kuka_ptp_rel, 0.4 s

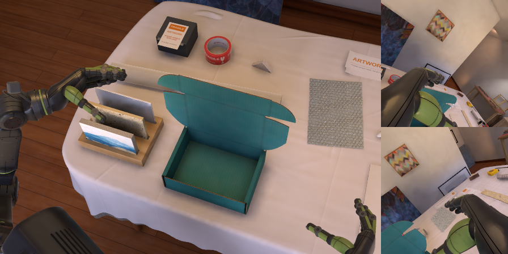R joints -7 33 53 134 67 -73 65, 390 -400 359, 67 66 -34, 71 -70 4, 96, tips 15 -12 123, 21 106 124, 4 106 125, -13 107 122, -28 104 102. L joints 41 37 2 125 78 -68 76, 440 136 501, 8 -98 -20, -99 -6 -13, 96, tips 15 12 123, 21 -106 124, 4 -106 125, -13 -107 122, -28 -104 102. Torso joints 420. Base. Camera -56 -310 1353, 47 25 -85, 36 -93 -7

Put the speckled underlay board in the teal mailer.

R: PTP_REL {A1 -0.38, A2 -0.28, A3 1.02, A4 -0.15, A5 0.92, A6 -0.09, A7 -0.65}
L: PTP_REL {A1 0.31, A2 0.03, A3 -0.23, A4 0.86, A5 -0.46, A6 -0.18, A7 0.94}
SET_base({forward -1.1, left 0.0, turn_left 0.09})
